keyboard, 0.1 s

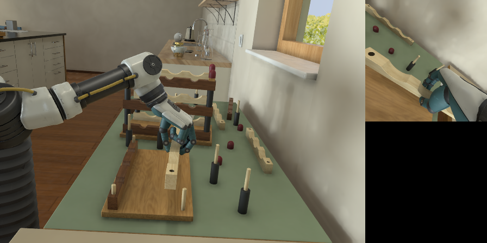R 2 319 719, -2 100 -1, 100 2 -5, 19, tips 15 30 124, 24 64 125, 7 65 124, -10 38 59, -22 41 52. Base. Camera 455, 2 32 95, 100 -7 0

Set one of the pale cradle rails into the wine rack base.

> d6 f2 w14 q1 x15
